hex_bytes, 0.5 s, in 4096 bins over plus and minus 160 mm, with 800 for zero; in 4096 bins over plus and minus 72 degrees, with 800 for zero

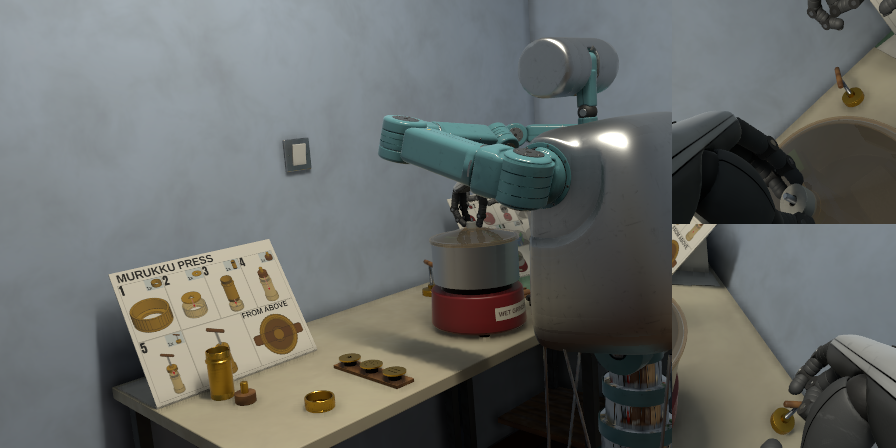R 371 261 1883, -6 98 -19, -94 1 35, 30, tips 16 16 107, 16 78 107, 6 44 74. L 310 263 1677, -2 100 2, 66 3 -75, 24, tips 14 -21 125, 24 -60 125, 5 -61 126. Base. Camera 528, -1 14 99, 100 10 0

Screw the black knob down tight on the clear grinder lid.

7D147CCF181874A748AED8008008008008008008008008005286756297F480388F9E680D81180280377180380D781803800800800
